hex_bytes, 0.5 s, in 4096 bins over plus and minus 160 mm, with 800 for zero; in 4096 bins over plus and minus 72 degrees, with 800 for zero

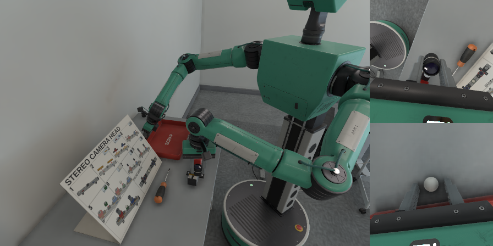R -239 724 1000, -43 90 11, 26 0 97, 51. L 44 561 561, -1 100 0, -100 -1 -2, 30. Base. Camera 744, 0 54 84, 100 1 0

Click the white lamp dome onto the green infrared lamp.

7FE7FD807801807800FFF800800800800800800D1B800800800
